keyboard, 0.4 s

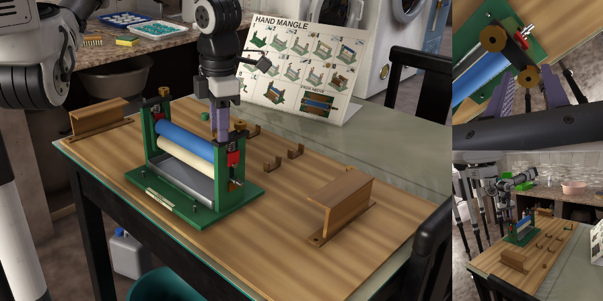R -14 390 772, 0 100 0, 31 0 -95, 35. Base. Camera 609, 0 49 87, 100 0 0

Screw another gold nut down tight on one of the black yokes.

> q51
